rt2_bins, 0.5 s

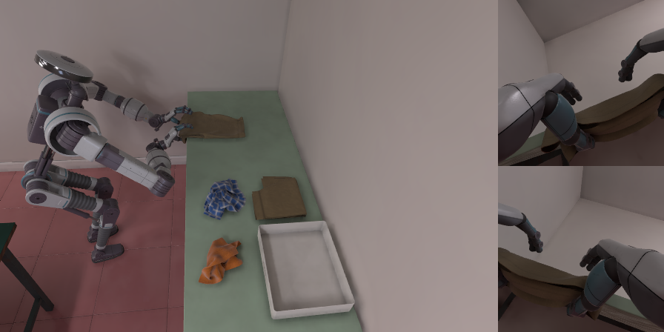R 724 35 6, 97 -1 -23, 22 -9 97, 93, tips 22 0 154, 30 113 155, 6 113 155. L 778 186 4, 80 -55 -25, -24 9 -97, 91, tips 22 -2 154, 29 -113 155, 6 -113 155. Base. Camera 188 -1650 1371, 38 62 -69, 88 -47 6

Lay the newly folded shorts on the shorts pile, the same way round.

0 119 132 132 128 128 128 76 128 131 128 128 125 128 128 124 128 120 132 132 128 128 128 80 128 127 128 128 131 128 128 131 128 128 128 128
